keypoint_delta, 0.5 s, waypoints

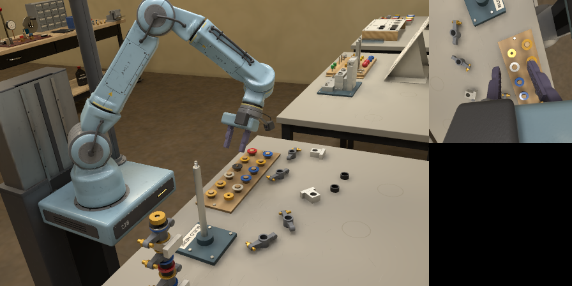R 31 495 996, -34 84 -42, -78 -1 63, 42. Base. Camera 666, -4 43 90, 100 9 0

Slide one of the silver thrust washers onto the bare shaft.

R553624501402475526456475565
